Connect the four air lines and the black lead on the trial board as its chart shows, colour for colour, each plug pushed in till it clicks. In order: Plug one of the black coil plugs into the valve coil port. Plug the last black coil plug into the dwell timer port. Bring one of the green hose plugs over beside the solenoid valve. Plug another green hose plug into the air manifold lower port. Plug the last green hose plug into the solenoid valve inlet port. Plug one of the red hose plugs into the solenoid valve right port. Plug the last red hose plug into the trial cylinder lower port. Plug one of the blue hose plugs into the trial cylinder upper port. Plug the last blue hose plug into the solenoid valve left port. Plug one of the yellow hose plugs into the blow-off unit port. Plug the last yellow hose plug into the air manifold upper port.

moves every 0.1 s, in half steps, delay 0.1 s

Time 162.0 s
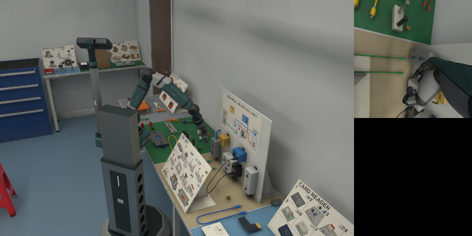C526 R545754677509578438561545565017t517523607i517567608m506544574e455649706

R488480531521542478500i501495498m500500499
R488482531524542478500i500499500m500499500
R489486532524540478500t500504499i501495499m500500499
R492488531527538477500t500501500i500502501m500500501
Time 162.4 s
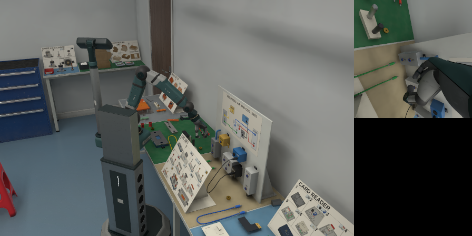C526 R542751684505586449585523548012t517528606i518565607m506543574e447646709

R492492531528538478500
R492496531530538480500
R493500530530538480500
R494504528533536479500
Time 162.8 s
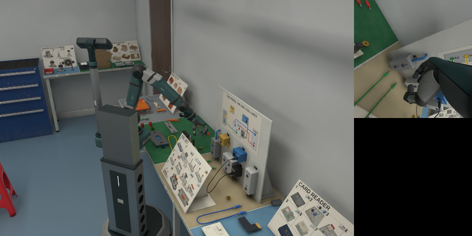C526 R541750691508594467597501524012t517528606i518566608m506544574e441645710

R496508529533536482500
R496514529535534483500
R497520528536534484500
R498526526538534486500
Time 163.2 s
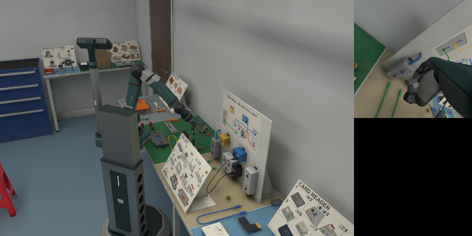C526 R540753698514598489599485496012t517528606i518567608m506544574e440645711

R500532524538534488500
R501538523538534488500
R501542518538534488500
R502544514538534488500
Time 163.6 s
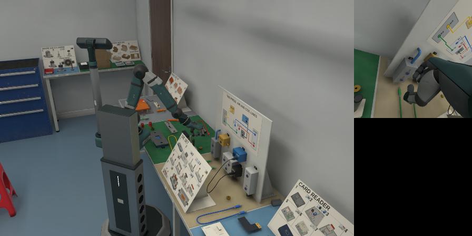C526 R541761703523596512592482466012t517528606i518567608m506544574e447646710

R503546510538534488500
R506546502537534487500
R508550493538534486500
R508552486536534484500
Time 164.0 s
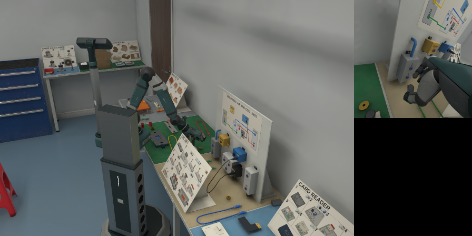C526 R542770704538587531579488440012t517528606i518567608m506544574e460651708

R508558476535534483500
R506566465534536480500
R505574449529536477500
R499580440525534476500
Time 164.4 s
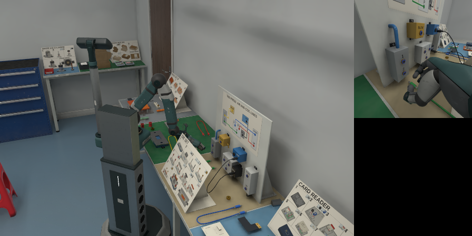C526 R545784698558571539559496420012t517528606i518567608m506544574e479663702

R495572442518528479500
R491556451510520483500
R491532471504512491500
hold
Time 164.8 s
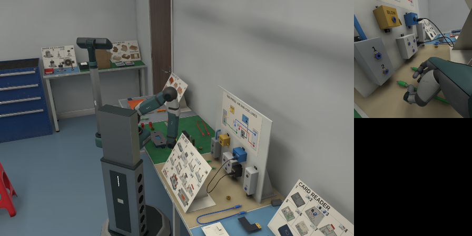C526 R544795688572560536546498411012t517528606i518567608m506544574e492679694

hold
hold
R512508501502500497500
R524518505506502495500
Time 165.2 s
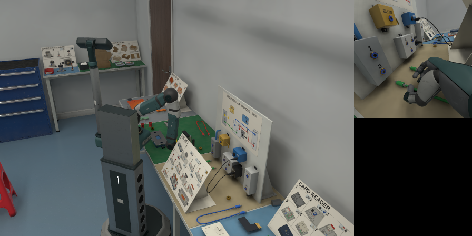C526 R545796688573559536546498411012t517528606i518567608m506544574e492680694

R532526506508500493500
R539526508506500492500
R536526509504498495500
R531522508501498498500
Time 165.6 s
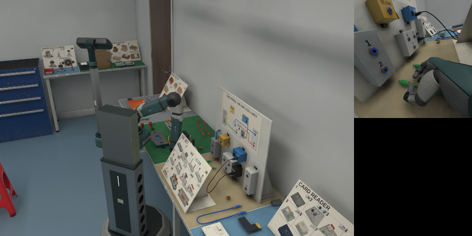C526 R552801690575554539546500411012t517528606i518567608m506544574e498688695

R522516507500498500500
R516510505500498500500
R509510504
hold
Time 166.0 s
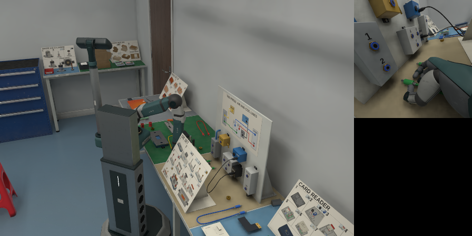C526 R556803690575554539547499412012t517528606i518567608m506543574e499690695

hold
hold
hold
R502500507502498504500m501502502
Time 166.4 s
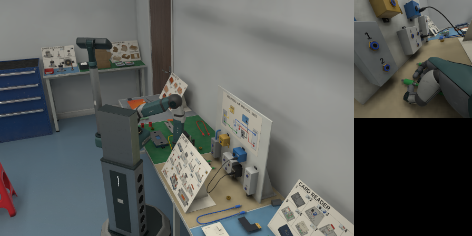C526 R556803690575554539547498412012t517528606i518567608m506543573e499690695

R501492508499496509500
R501488508496494512500
R498490506494494515500
R498494503491494516500m500499500
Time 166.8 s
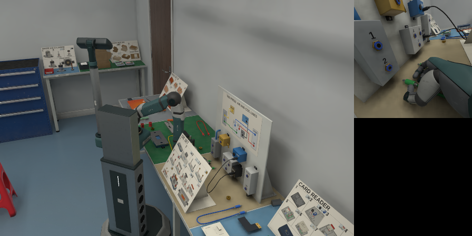C526 R556801691569561539550500413013t517528606i518567608m507544575e496684696

R497498500491492516500m499499499
R497498500492494514500
R497498500495494511500
hold
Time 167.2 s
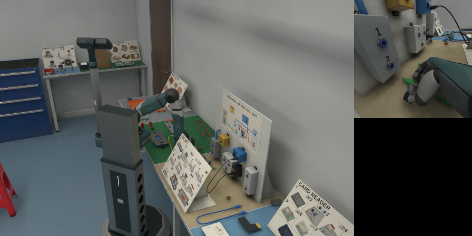C526 R555801691560570538554500416012t517528606i518567608m506544574e493680697

hold
R503508502
R506514502
R506516502
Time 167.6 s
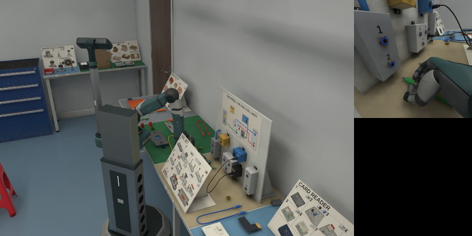C526 R555803691559570539555500416012t517528606i518567608m506543574e494681697

R504512501
R502506501
Rt499499501i499500501
hold
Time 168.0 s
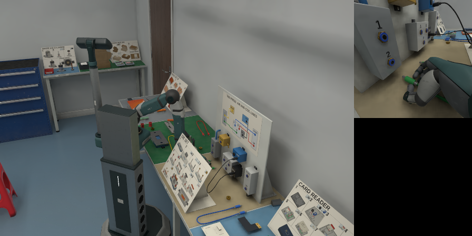C526 R556804691560570539555500416012t518528606i518566607m506543574e495682697

Ri499501501
hold
R500506503500500503500t500504501i500496501
hold
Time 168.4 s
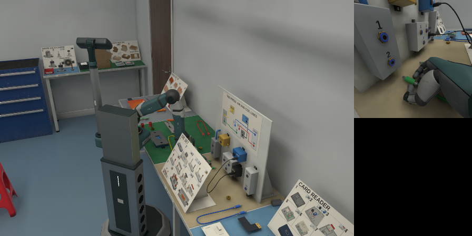C526 R556804691559571539555500416012t518528606i518566607m506543574e494682697

Rt500504500
R499506502500500500500t499503499i500495500
Ri500495500
Rt499497500
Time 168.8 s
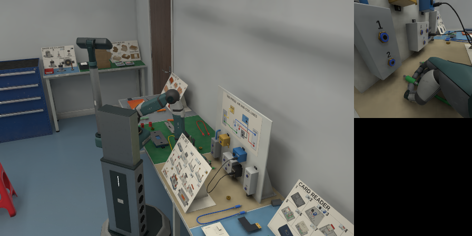C526 R556804691559571539555500416006t518532606i518561608m506543574e494682697

Rt500500499
Rt500507497i501493497m500500498
Rt501513495i502489494m501500497
Rt501515494i502487493
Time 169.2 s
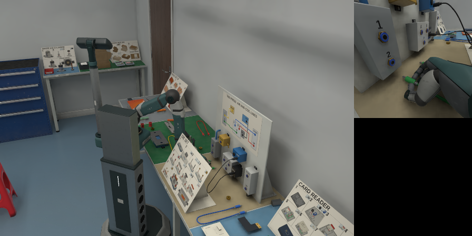C526 R556804691559571539555500416004t518532606i518559607m506544573e495682697

Rm500500497
Rt501514494m500500497
hold
Ri503487493m500500497
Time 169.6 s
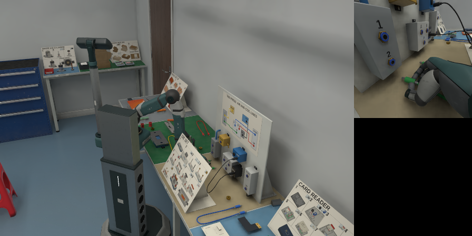C526 R556804691559571539555500416003t518533606i518558607m506545572e495682697

hold
hold
hold
hold
R499496502t502520489i504482489m500500497
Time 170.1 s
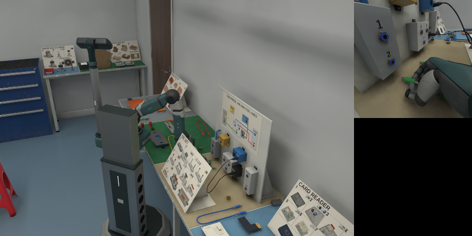C526 R556804691559571539555500416003t518534606i518558607m506545571e495682697

R497484500502500501500t502522487i504480487
R496468499503502502500t502520489i504481488
R488458499508504503500t503519490i504482489m500500497
R480460500514510505500t502517491i503484490
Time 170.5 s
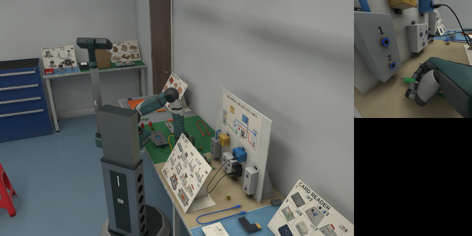C526 R555799691559571539554502416003t517534606i519558608m506546571e490676698

R476468502520514510500t502513494i503487493
R484474505522514511500t501512494i502488493m500500497
R497476508519512511500t502515493i503486492
R510482510513508509500t501511495i502489494
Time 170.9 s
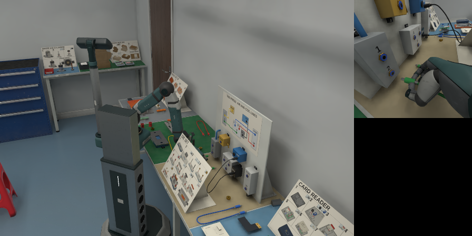C526 R551793692558569544545517412004t517534606i518558608m506547570e483668699

R513486509508504506500t502512494i503488493m500500497
R509492504505502504500t501511495i502489494
R503498502
Rm500500497
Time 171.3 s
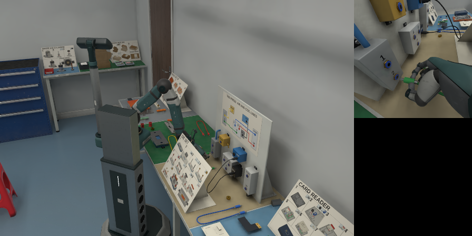C526 R553790694557568546542524412005t517534606i521558608m506548569e482666701

hold
hold
hold
R504498501503504500500
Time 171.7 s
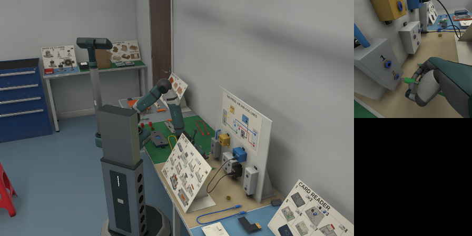C526 R553790694557568546542524412005t517534606i518558608m506548567e482666701

R509494504508506499500
R511496505
R509498504503502500500
R508500503
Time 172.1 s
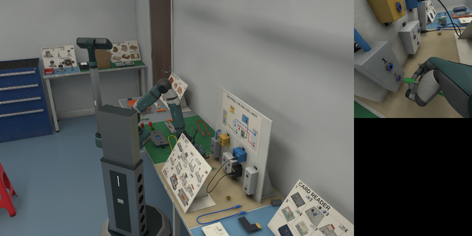C526 R555789695559566547539527412005t517534606i518558608m506548567e482666701

R506500502502500501500
R505500504
R506500502
R506500502m500499499
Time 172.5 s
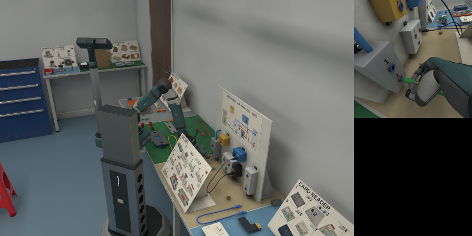C526 R556789695558566548539529413005t517534606i518558608m506548567e482666702

R506498502t502513494i502488493
Rt503515492i503486491
R504500501t503517491i504484490m500499499
Rt503519489i504482488
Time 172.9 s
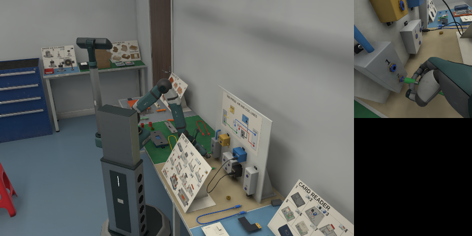C526 R557789696558566548539529413004t517534606i518558608m506548566e482666702

Rt504521487i505480486
Rt504523486i505479484m500499498
hold
hold
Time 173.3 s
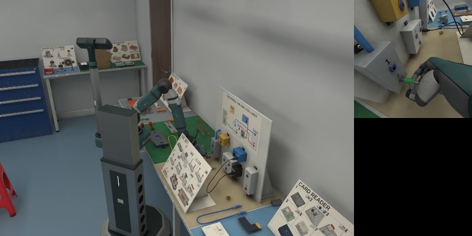C526 R557789695558566548539529413003t516534606i518558608m506547565e482666702

R506498502500500500500m500499499
R508498503
R508498503
R509498504
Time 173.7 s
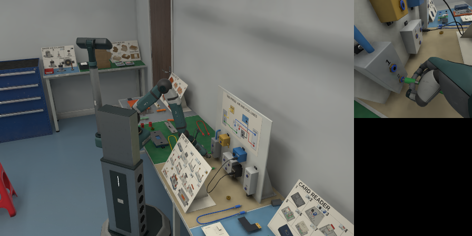C526 R557789696558566548539529413003t516534606i518558608m506546564e482666702

R509498504
R509496504
hold
R509498504498498499500
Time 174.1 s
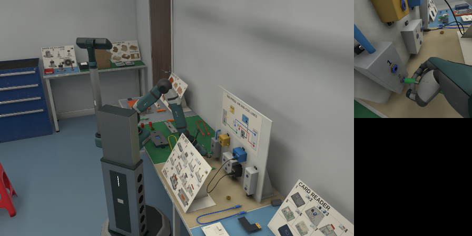C526 R558789696558566548539529413003t516535606i518558608m506546564e482666702

hold
hold
R511496505
R514496508
R517496507
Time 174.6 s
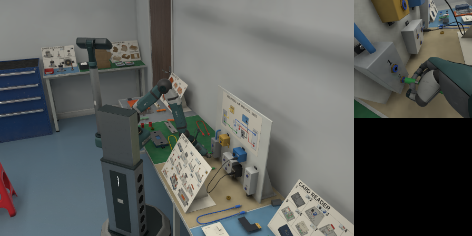C526 R558789696558566548539529413003t516535606i518558608m506546564e482666702

R520496507
R521494508498498499500
R524494508
hold
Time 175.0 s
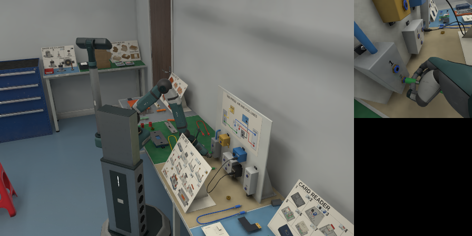C526 R559789696558566549540530413003t515535605i518559608m506546563e483667702

R515496506
R516496505
hold
hold
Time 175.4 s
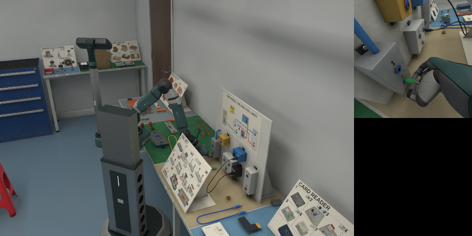C526 R559789697558566549540529413003t514535605i518559608m506546563e483667702

R515496503
R509496504
R504498505
R499500504
R494502505
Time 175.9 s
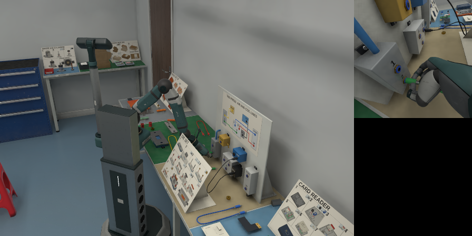C526 R559789697558565549540529413003t515535605i518559609m506546563e483667702

hold
hold
hold
R499500502t504519489i505479486m500499500
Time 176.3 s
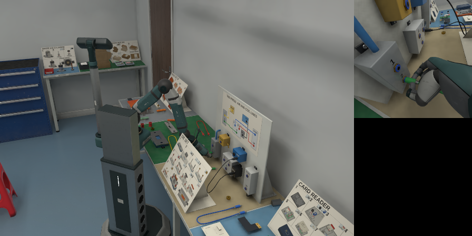C526 R559789697558566548540529413002t516535605i518559609m506546564e483667702

R500500500500500500500t502509495i502490492m500498504
Rt501497500i500503498m500500506
R498496499t501492502i499508499m500498508
R481478489497500500500t501491503i499508500m500498507
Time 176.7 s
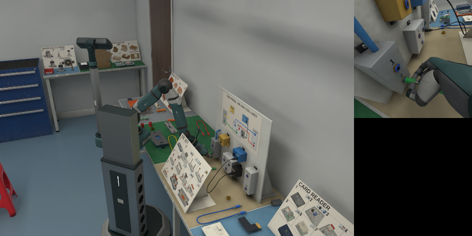C526 R559789697558566548540529413002t516535605i518560608m506544566e483667702

R463458480496502502500t501493501i499506500m500499507
R445444494506506512500t500498500i500502500
R436438520516510522500t500500499m500501502
R437438546524514528500i500499500m500501500
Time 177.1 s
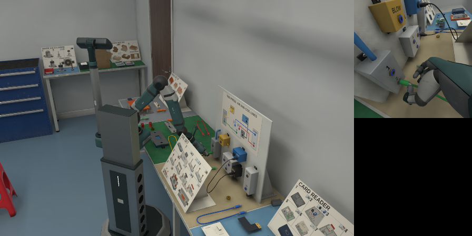C526 R550780695556568548535533412014t517527607i517567608m506543575e468656704

R438444561526516532500
R445454562525516530500
R457464553520514524500
R475480534511508515500
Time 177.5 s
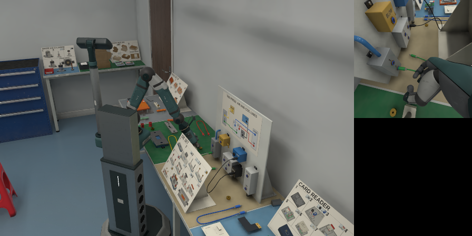C526 R538770705549569553519552416014t517527607i517567608m506544574e454648709

hold
hold
hold
hold
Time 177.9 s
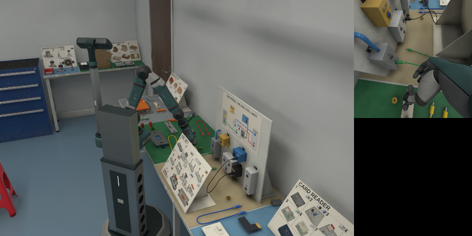C526 R535767709546570555512557418014t517527607i517567608m506544574e450647711

hold
R500500503
hold
R500500503
hold
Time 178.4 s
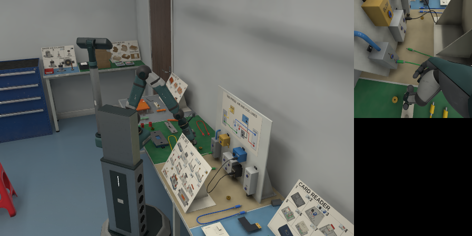C526 R535767710546570555512557419014t517527607i517567608m506544574e450647711

hold
hold
R500496500
R500488500e500490500
R500478500e501478498
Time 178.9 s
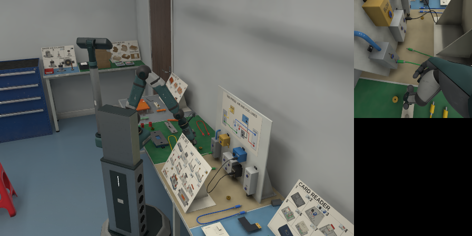C526 R535766710546570555512557419014t517527607i517567608m506544574e449646711

R500468500e503466500
R500460500e500460500
R500450500e493456500
R500450500e492456501
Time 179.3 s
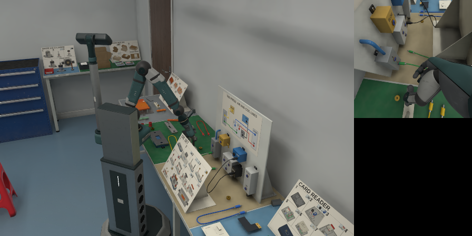C526 R535757710546569555512557419014t517527607i517567608m506544574e449638711

R500452500e494458501
R500460500e500460500
R500462500e500460500
R500462500e503460500
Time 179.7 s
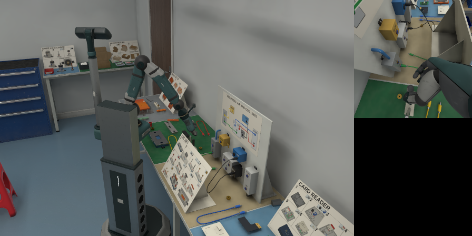C526 R535748710546570555512557419014t517527607i517567608m506544574e448629711

R500460500e502458501
R500458500e500458500
R500458500e497458500
R500460500e500460500
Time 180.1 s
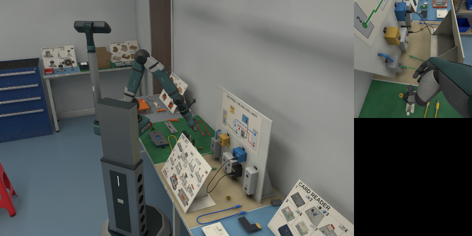C526 R535739709546570555512557419014t517527607i517567608m506544574e448620711

R500460500e502460501
R502460501e503458500
R499460502e502458501
R499458502e500458500
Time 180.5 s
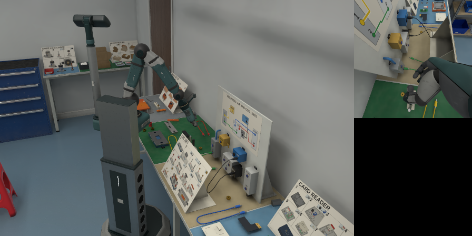C526 R535730710546570555512557419014t517527607i517567608m506544574e448611711

R500458500e500458500
R500458500e500458500
R500462500e504460501
R500472500e513462499
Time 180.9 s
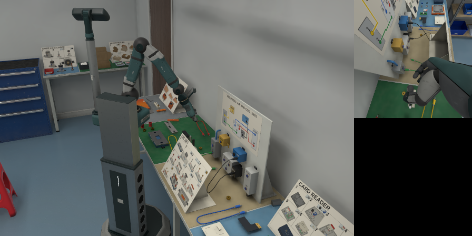C526 R535721710546570555512557419014t517527607i517567608m506544574e448602711

R500484500e511476498
hold
hold
hold
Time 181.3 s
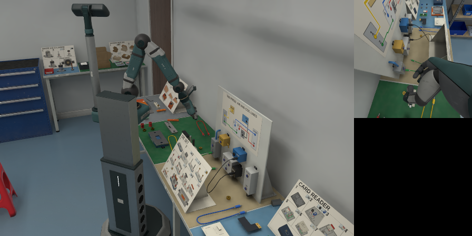C526 R535720710546570555512557419014t517527607i517567608m506544574e450599711

hold
hold
hold
B496500501
B489500503
